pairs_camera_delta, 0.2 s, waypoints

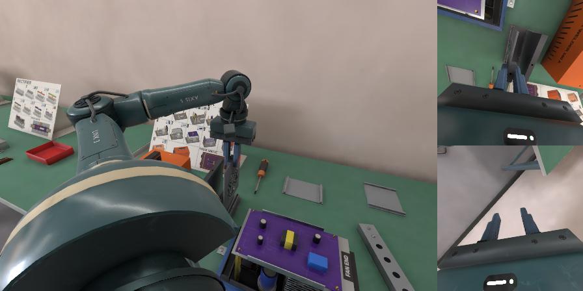R 428 382 -176, 38 71 60, 71 -64 31, 43. L 36 43 570, -1 87 49, -92 -19 33, 14. Base. Head 64 30. Camera 1316, 0 -87 -49

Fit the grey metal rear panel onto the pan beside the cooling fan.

R: position x=+0 y=+0 z=+0 | L: position x=+22 y=-40 z=-11 grip=-13 | base forward=+0 left=+0 turn_left=+0.0
